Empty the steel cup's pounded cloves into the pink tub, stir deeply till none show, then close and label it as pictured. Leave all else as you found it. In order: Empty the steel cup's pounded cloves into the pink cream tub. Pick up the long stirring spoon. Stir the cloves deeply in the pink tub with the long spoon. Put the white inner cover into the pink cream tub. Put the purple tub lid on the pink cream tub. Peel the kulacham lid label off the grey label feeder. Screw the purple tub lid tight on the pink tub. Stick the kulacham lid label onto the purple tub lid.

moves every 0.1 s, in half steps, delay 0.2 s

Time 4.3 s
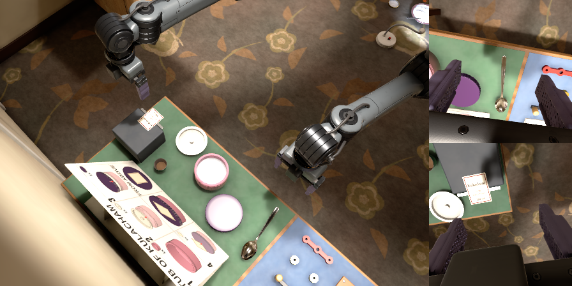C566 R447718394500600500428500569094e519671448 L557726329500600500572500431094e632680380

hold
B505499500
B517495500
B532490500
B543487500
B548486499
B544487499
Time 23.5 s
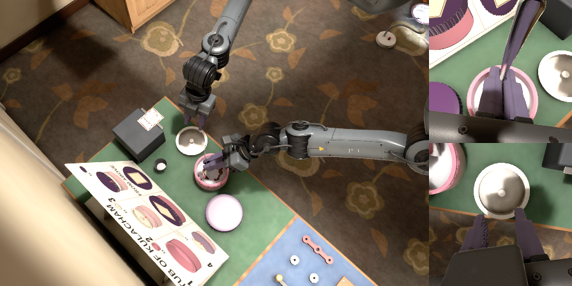C566 R490747378491598481409500541036e533686470 L500749344426566485498521598006e620675330

L527498521566498489500e519474465
L497500518568498501500
L467502515558498515500
L448500510523498523500
L445496498485498525500
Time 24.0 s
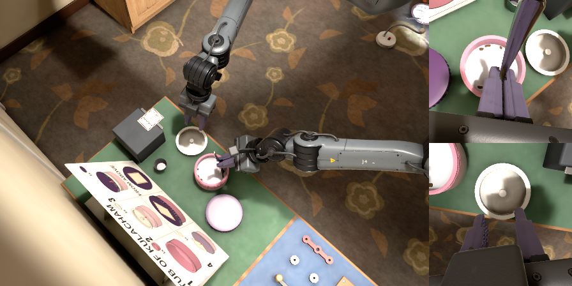C566 R490747378491598481409500541036e533686470 L508748347435575509498486599006e624670322

L461498486450498518500
L485500474431496506500
L519500477435496492500
L546502487451496480500e504500500
L559502498486496476500e513484478
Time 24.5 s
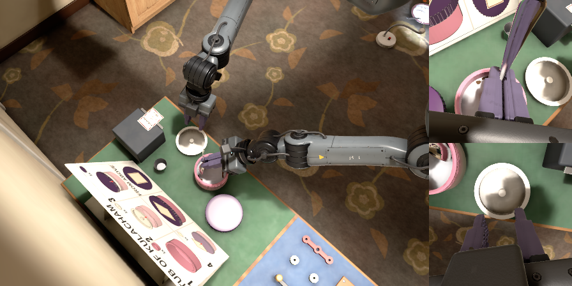C566 R490747378491598481409500541036e533686470 L497748345423564496499505600006e619674328

L552500506522496475500
L533498513553498483500
L511498522570498496500
L483500519563498509500
L459502513543498518500
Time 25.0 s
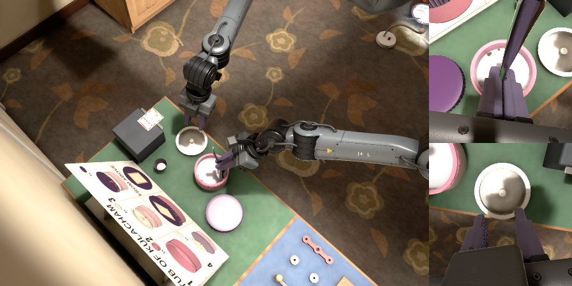C566 R490747378491598481409500541036e533686470 L509748346436576495498505600006e623671324

L445500502505498525500
L448498491468498524500
L475498482440496512500
L504500475427496499500
L534502480441496486500
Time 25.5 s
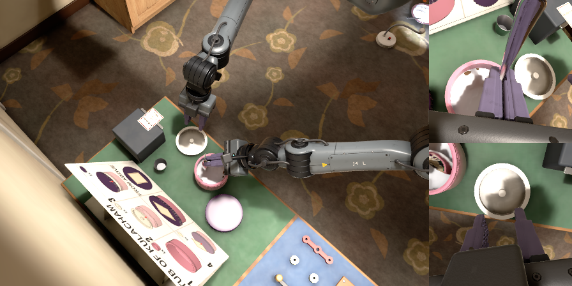C566 R490747378491598481409500541036e533686470 L498748348424564510500484599006e620673327

L553502492465496477500e508492486
L559500502505496474500e522480471
L547498509541496478500
L521500516564498490500
L494500522571498502500
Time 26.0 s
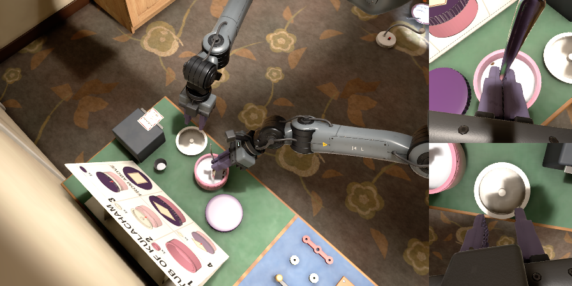C566 R490747378491598481409500541036e533686470 L506748345433572484499521598006e622673326

L468500517553498515500
L450500509526498524500
L448500498485498525500
L459496485451496520500
L489498478435496504500
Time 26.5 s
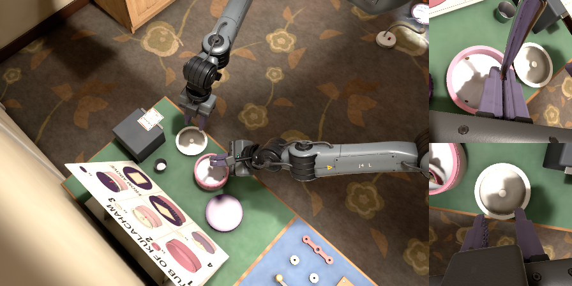C566 R490747378491598481409500541036e533686470 L503749348428567517499474597006e622673326

L521502476434496490500
L543500486457498482500
L553500499488498477500e518490483
L546500507523498480500e521480469
L532498511545498485500e521480473
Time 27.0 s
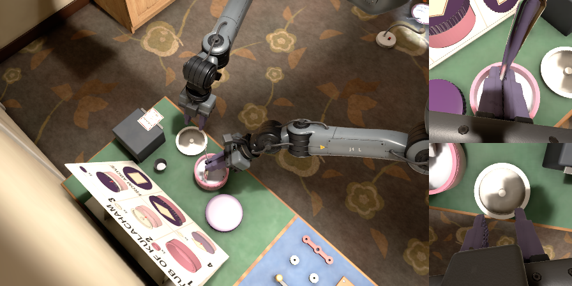C566 R490747378491598481409500541036e533686470 L502748344427567484499521598006e621675330

L520498509534498491500e514488485
hold
hold
hold
hold
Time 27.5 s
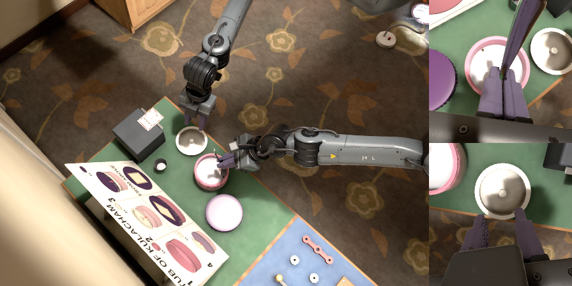C566 R490747378491598481409500541036e533686470 L509748346436577499498500600006e625672325

L502500499
hold
hold
hold
hold
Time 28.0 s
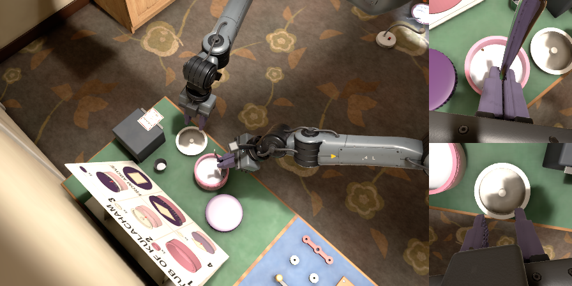C566 R490747378491598481409500541036e533686470 L509748346436577499498500600006e625672325

hold
hold
hold
hold
R498510497503500498500 L486502508528498504500
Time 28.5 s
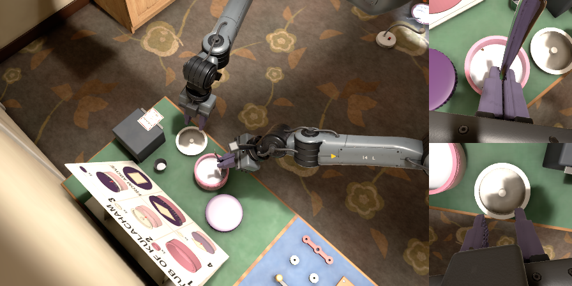C566 R490747378491598481409500541036e533686470 L509748346436577499498500600006e626672325

R496520493507502496500 L474502515553498511500
R490534487512506493500 L458500508537498520500
R488548484518508492500 L448498503505498525500
R486556485518508492500 L452498494467498522500
R487554487516508493500 L469498479438498513500
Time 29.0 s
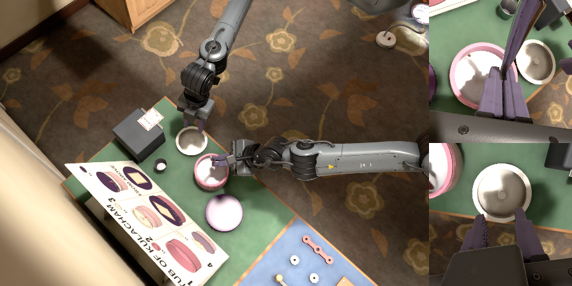C566 R489752377494599486410500543036e531687466 L504749348430569516498476597006e623673326

R494546490512506493500 L506500475431496497500
R497536495507504496500 L537502480440496485500e500502504
R501530497 L554502493472496477500e510488482
R500526500 L556500504510496473500e521478469
R499520498 L539498512544498481500e526476469
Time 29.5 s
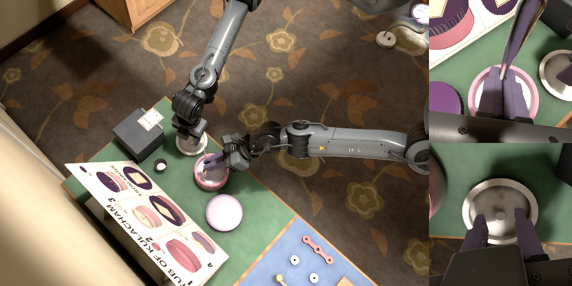C566 R487765374500600500413500549036e525687452 L501749344427566484498522597006e620676330

R500512500500500500464 L520498518565498492500e521482476
R500506500 L493500520565498503500e504494491
L465502516554498517500e487506505
L446500507521498524500e479514519
L446498495482498525500
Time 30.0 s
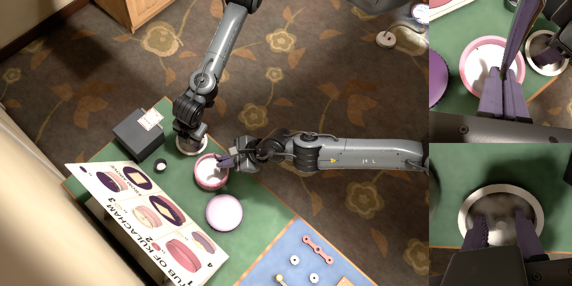C566 R487770373500600500413500549036e525687450 L508749347434575509498486599006e625671324

L465498484447496517500
L490498476429496505500
L524500479436496489500
L548502488454496478500e503494489
L559502498494496474500e516482472
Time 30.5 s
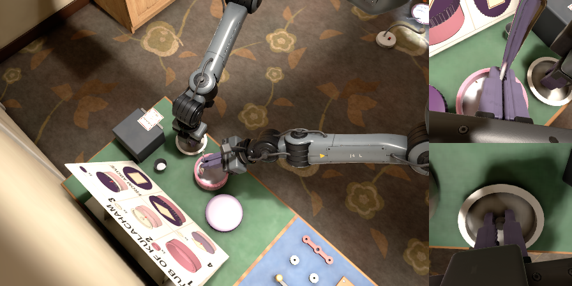C566 R487770374500600500413500549012e525687450 L498748345423564494499507600006e620675330

L551498507530496475500
L527498514557498487500
L501500521572498499500
L475502520561498513500
L454500513535498523500
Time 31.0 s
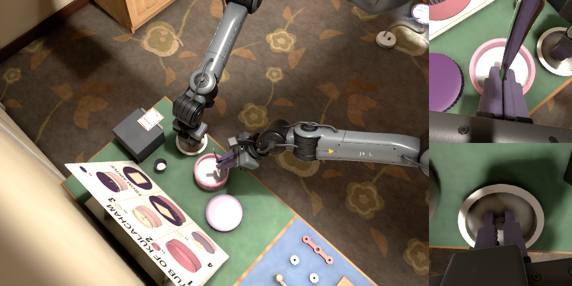C566 R487770373500600500413500549012e525687450 L509748346436576497498503600006e625672326

L447498501494498525500
L452496486457498521500
L481498479435498508500
L515502475430496495500
L541502483452496482500e502496492
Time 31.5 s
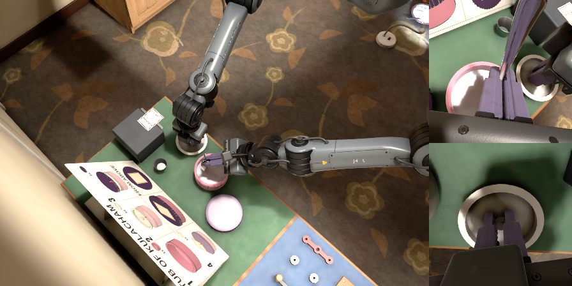C566 R487770374500600500413500549012e525687450 L498748347423564507499489599006e621675329

L555502498485496474500e512486477
L547498505520496479500
L536498514545498485500
L522498510536500490500
L509498504516500495500
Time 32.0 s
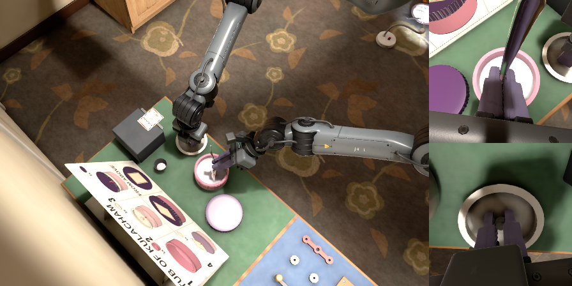C566 R487770374500600500413500549012e525687450 L507748345433573487498516599006e624674328

hold
L500500500
hold
hold
hold
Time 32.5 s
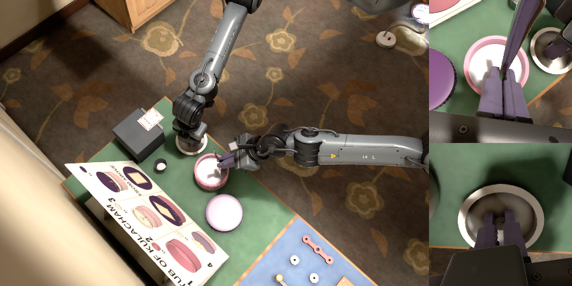C566 R487770374500600500413500549012e525687450 L509748346436577499498499600006e626672326

hold
hold
hold
hold
hold
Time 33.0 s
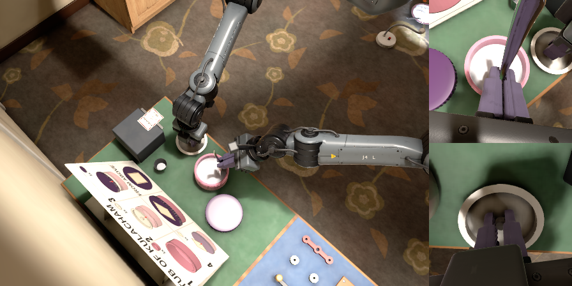C566 R487770374500600500413500549012e525687450 L509748346436577499498499600006e626672326

hold
hold
R500498500 L500498500
R500492500 L495490499500500504500
R500482500 L490480499499500510500
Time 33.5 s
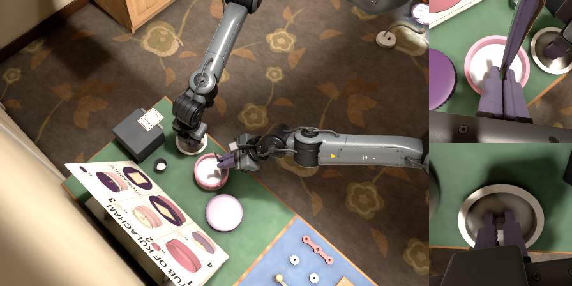C566 R487770374500600500413500549012e525687450 L509748346436577499498499600006e626672326

R500468500 L486462499500500512500
R500458500 L486446499500500512500
R500450500 L491440489
R499448498 L502446476499500503500
R502454492498500501500 L513464448
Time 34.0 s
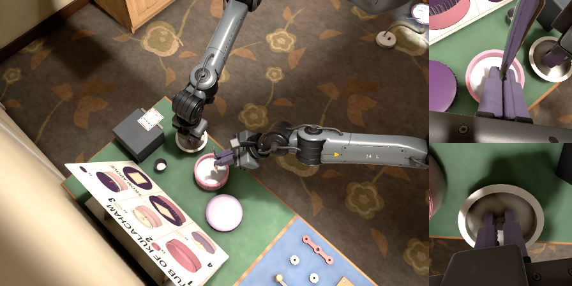C566 R487763374500600500413500549012e525687453 L507740346430572499498500600006e628671325

R506462487495500503500 L521484422
R509476483493500504500 L523492410
R507488484495500503500 L521494413
R504496491 L516494433
L511496456
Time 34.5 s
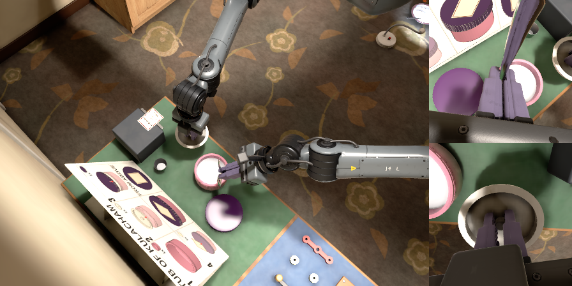C566 R488752371498600497413500549012e525687455 L510732330430571499498500600006e633663317

L505498481
R500500500 L501500495
hold
hold
L505500497511486503500
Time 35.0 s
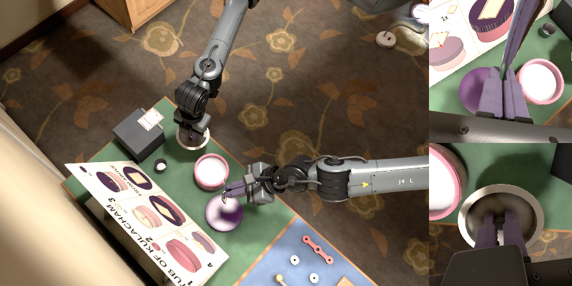C566 R488751370498600496413500549012e525687455 L513731320430571499498500600006e635659313

R502500499498500501500 L509500492523470507500
R507500489497500502500 L517502485538450513500
R517500474495500503500 L522502478552430518500
R529500450491500505500 L526504473559422521500e542526552
R537500434488500507500 L526504473560422523500
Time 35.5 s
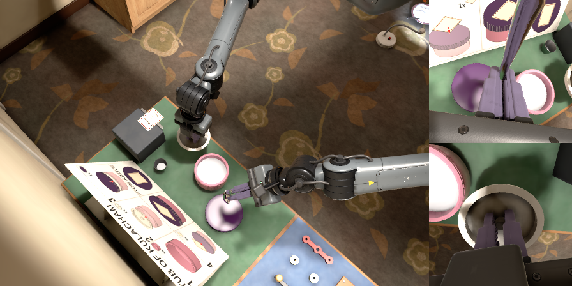C566 R489751368497600494413500549012e525687455 L516731317426567493471477593006e639661316

R541500424488498507500 L528508472561422524500
R541500424487500505500 L528512472562424526500
R537502436487500505500 L528514472563424528500
R529506455491500505500 L530516473562424530500
R515514477495500503500 L531522474562424530500
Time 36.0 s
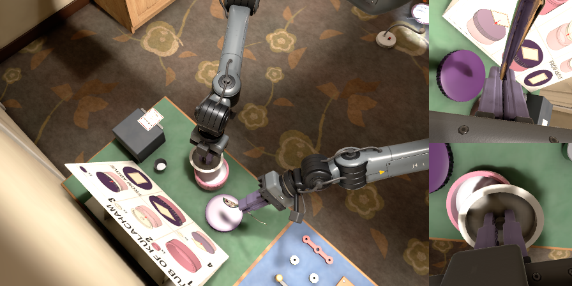C566 R500752350491598483413500549012e523686447 L523733309423559474436427524006e649668331

R505518492 L529524474563424532500
R500516500 L529526474562426533500
R498510501 L531530474559426533500
R501504502 L530532475560424534500
R502500503 L525534480560424534500
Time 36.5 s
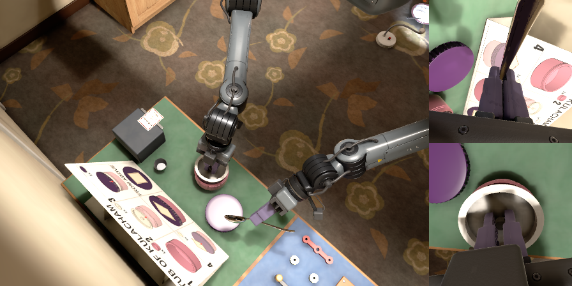C566 R503755345489597480413500549012e524686443 L532740302432558455475424441006e651675349

R502500508 L518538487558424535500
R503502510502500499500 L512544493555422535500
R502506508507500496500 L505554497552422537500
R501508502512500493500 L503562498546424535500
R500508500515500494500 L503560498536442525500
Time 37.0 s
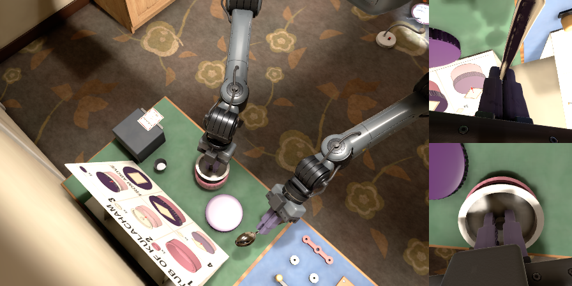C566 R504756347490598481413500549012e524686444 L537751298449565444551471419006e640683371

R500508500516500493500 L502550499524464516500
R502508499515500491500 L503540501510484508500
R502508499514500492500 L500530500
R500510500510500494500 L500522500500500500500
R500510500507500496500 L500514500
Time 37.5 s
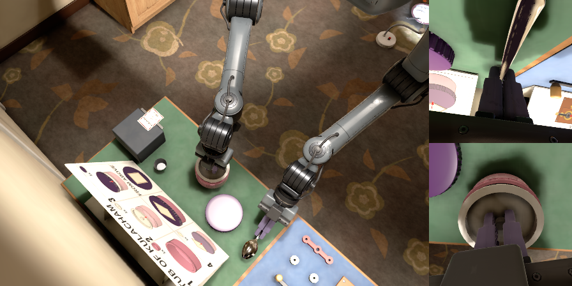C566 R504758347497600495413500549012e524684437 L538765298458570442581500441006e624686381

R500506500
R500504500502500499514 L500502500500500500534
R500502500
hold
hold
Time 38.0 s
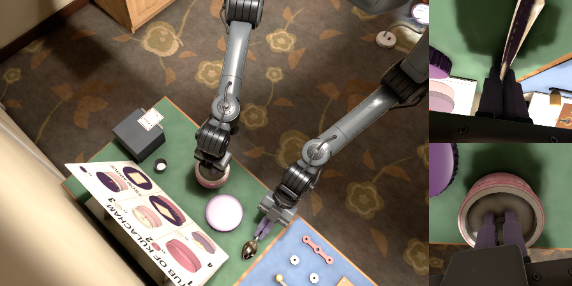C566 R504760347500600500413500549012e524683432 L538768298458570442581500441006e623686380

hold
hold
hold
hold
R500490500 L502490503505500497500
R500478500 L505478509509500492500
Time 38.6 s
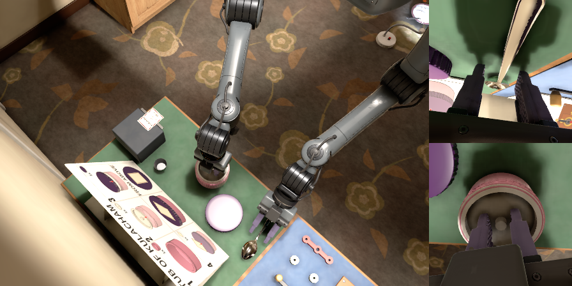C566 R504760347500600500413500549026e524683432 L538768298458570442581500441040e623686380

R497466507497502499500 L506466515513504487500
R495460512495504499500 L507460519519506484500
R496472509495504499500 L505472516514504489500
Re491502512
hold
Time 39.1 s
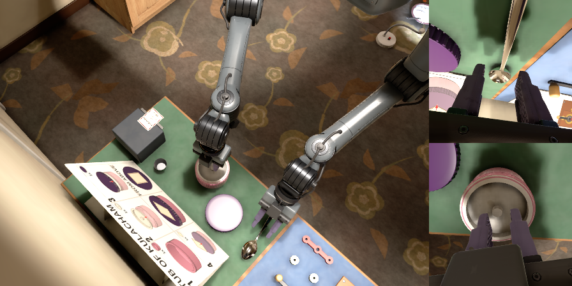C566 R503753349500600497414502550026e524684436 L539760302464580452579499439040e625686381

Re483500503
hold
Re483500499
hold
Re480496493
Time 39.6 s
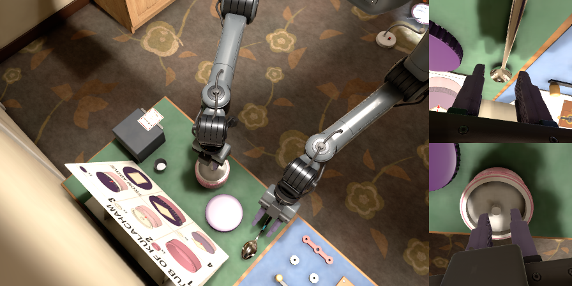C566 R503752349500600497414502551026e521684438 L539760302464581453579499439040e625686381

R498498501 L500500500500500500540
R484494528482514497500e498510552 L490494515507512489540
R471490564464530494500 L479488536518528475540
R456486591454538493500 L470488555526538469540
R453482593448542491500 L466490557526542466540
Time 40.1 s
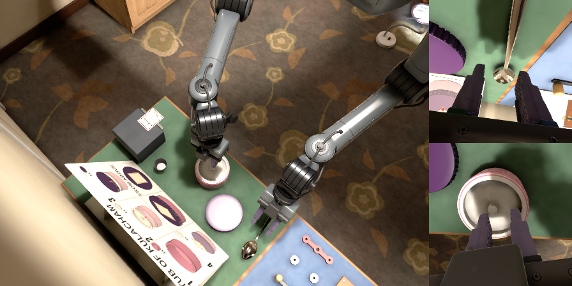C566 R501751352501599487418508556026e518685442 L538758304467585459575497434040e625686380

R451480590447542492500e551484649 L467490550525544467540
R449478591448542494500e547472637 L469490549525542467500
R447476592448540494500 L473492541521534473500
R451476590449540493500 L482494529515524482500
R461480575460532496500 L495496515508512490500
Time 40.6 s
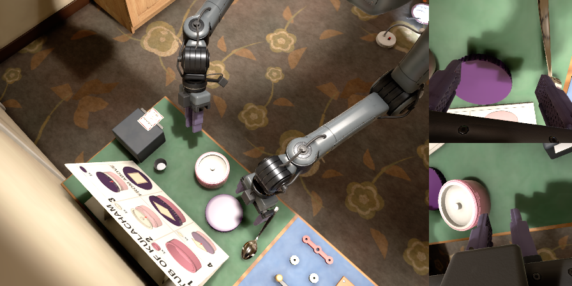C566 R488746377494583444445545571026e530684481 L529756318485598490543497410094e615687372

R472486551473522497500
R482492525486512499500 L499500498
hold
R498500501498502501500
hold
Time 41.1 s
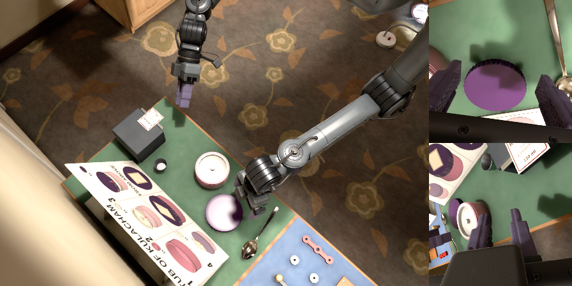C566 R480742391483565426462565566026e541676496 L528755321490599496536500407094e609687370

hold
R496504500492506498500 L497514499501500497500
R491506501482514497500 L493530497502500492500
R486510504469524495500 L490546494505500488500
R481512504459534494500 L485556495506500487500
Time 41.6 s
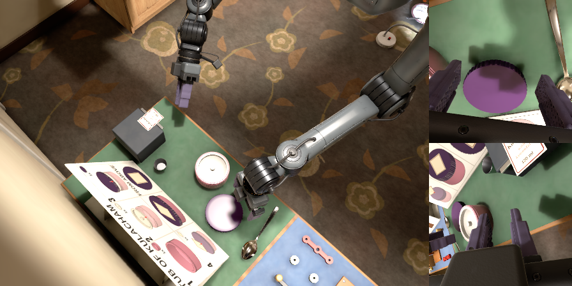C566 R479743392481562424465568564026e543676496 L527757321492600497536500407094e608687370

R477514509452538494500 L486552497504500491500
R478514511452538494500 L492538498
R477514512452540494500 L492522498
R477514512452540494500 L488506495
R475514513452538494500 L487500494
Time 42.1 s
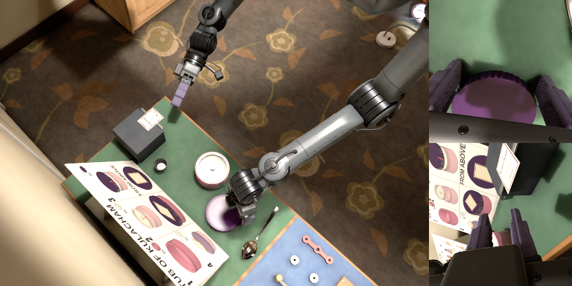C566 R473746394457531415487591539026e552677488 L524770320500600500536500407094e599685363

R474514511455536494500 L491500496
R474516504465530495500
R477516493477520497500
R481510488487508498500
R485508490497502499500 L500500500500500500460
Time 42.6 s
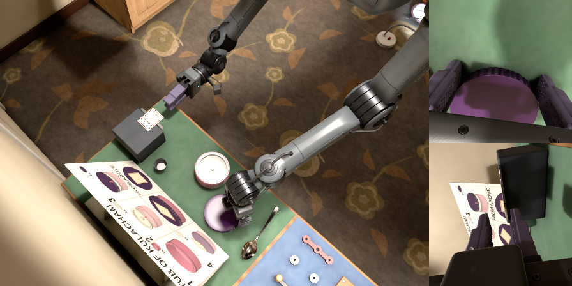C566 R467750396432502427500600503026e552682472 L522770319500600500536500407094e596684361

L501500502500500500460
R497502499 L501500502500500500460
R500500500
L500500500500500500490
L500500500500500500490
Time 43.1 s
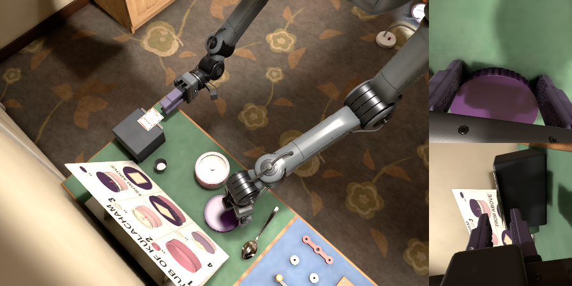C566 R464752394430500428500600500026e548683468 L522770319500600500536500407092e596684361

L500500500500500500490
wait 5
R496500498 L500490500
R493500492 L500480500
R487500487 L499464498
R483500482 L500450500
R482500481 L501444502
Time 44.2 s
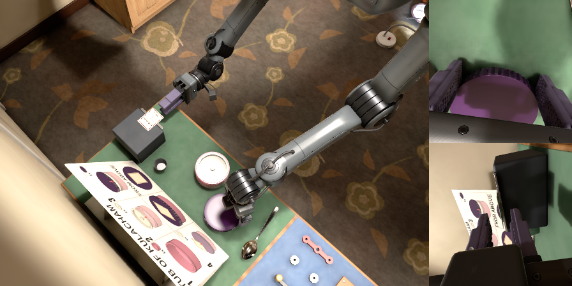C566 R463752393430500428500600500026e548684468 L522767319500600500536500407092e597685362

R483500482 L499448505500498500500
R487500487 L493460520498494501500
R492500491500500500474 L490474538498488504500
L487488557497482507500
L485498565497478507500
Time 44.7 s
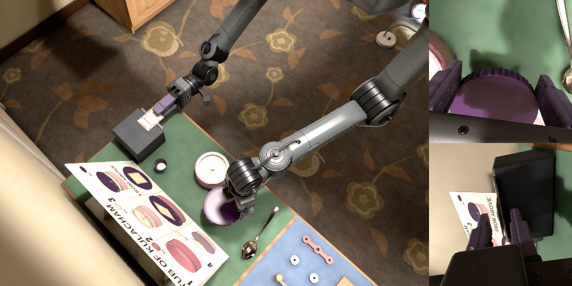C566 R459752388430500428500600500026e544685464 L521754322498600498539499408092e601686365

L484500567495478508500
L483500569495478508500
R500500500 L483500569495478508500
L482498567495478508500
L485500565495478508500
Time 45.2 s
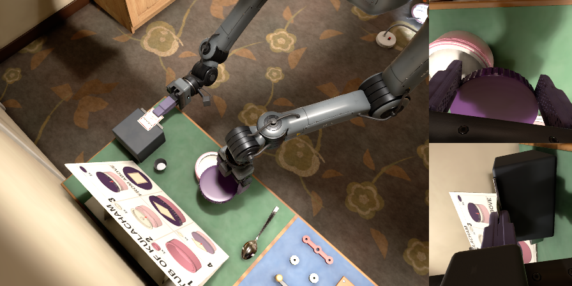C566 R459752388430500428500600500000e544685464 L517753340493600493558499418092e606687369

L486500562495480508500
L489498548497486507500
L492498530499490503500
L497500514
L498500504
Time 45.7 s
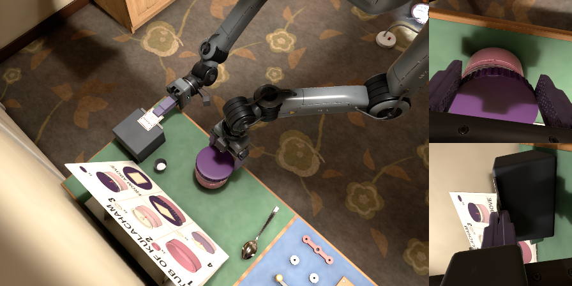C566 R459752388430500428500600500000e544685464 L513753355488598487571500430092e608687368

hold
hold
R505500504 L499506498
R508498509 L499514498
R517494518 L499520498
R522492522 L499522498
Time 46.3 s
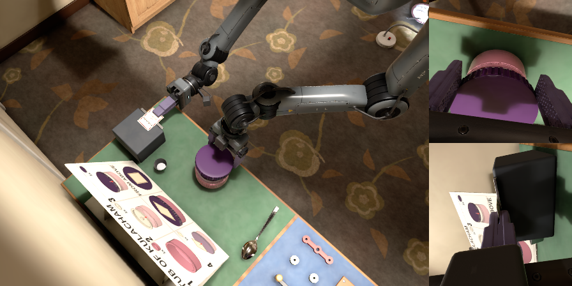C566 R459752388430500428500600500000e544685464 L512753356488599488572500431092e607687368

R524490525 L499516498
R524486525 L499510498498500501500
R526482529 L499506498
R528480528 L498502497
R522484522 L494500494
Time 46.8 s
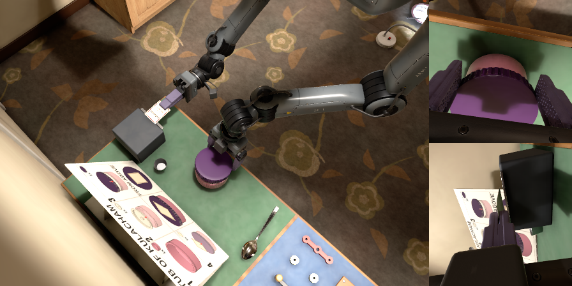C566 R465749394430500428500600500000e551683469 L512758356488598487572500431092e606687370

R513490513 L492500491
R506494506 L493500492505500497500
L495500496509500492500
L497502499510500489500
L499502498510500489500
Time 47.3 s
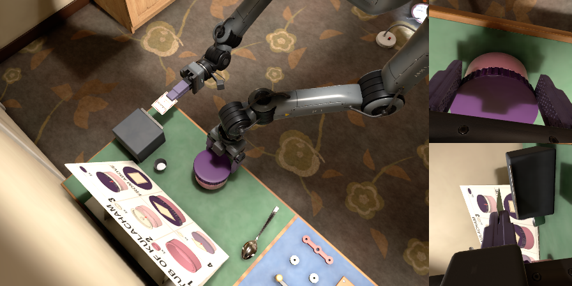C566 R470746400430500428500600500000e557680473 L511759354489599489572500430092e604686370

L500502500510500489500
L500502500509500492500
L500504500506500494500
L500504500502500496510
hold
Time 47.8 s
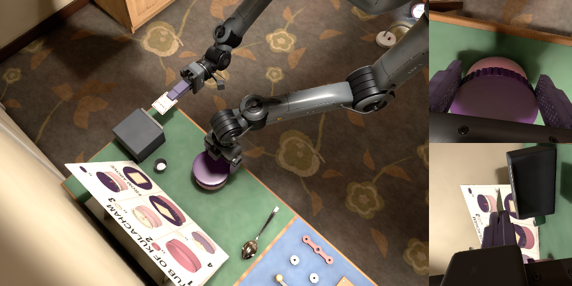C566 R470746399430500428500600500000e557680473 L511759354498600498572500430092e598685373

hold
hold
hold
hold
hold
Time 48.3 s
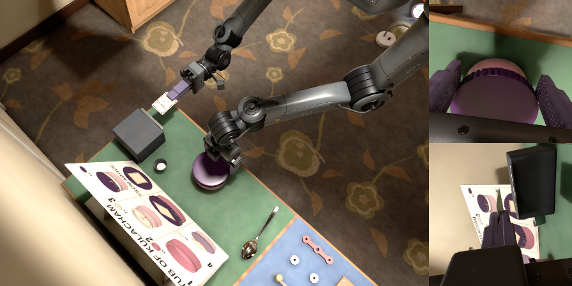C566 R470746399430500428500600500000e557680473 L511760354500600499572500430094e596685373

L501498502
L504494502
L505480504
L505470504500498500500
L501478502
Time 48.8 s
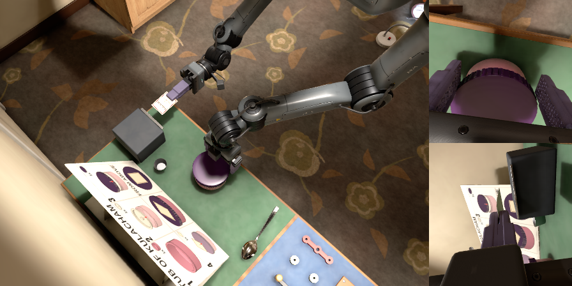C566 R470746399430500428500600500000e557680473 L511759355500600499572499431094e597685373

Le507500491
Le508502486
R499500498
Le503500489
hold
